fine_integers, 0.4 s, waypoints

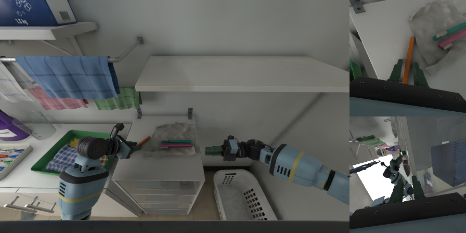R 445 -157 900, 5 99 -14, 0 -14 -99, 22. L 474 190 897, 50 -42 -75, -64 -77 0, 27. Base. Head 0 43. Camera 151 0 1399, 73 0 -68, 0 -100 0
44459,-15678,89980,-17160,372,-356,2214,47445,19032,89682,25696,-9358,9620,2661,0,0,0,5,7489

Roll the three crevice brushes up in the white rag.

44489,-15698,89979,-17159,372,-356,2214,47456,19019,89710,25698,-9356,9646,0,12,-3,0,-15,7485
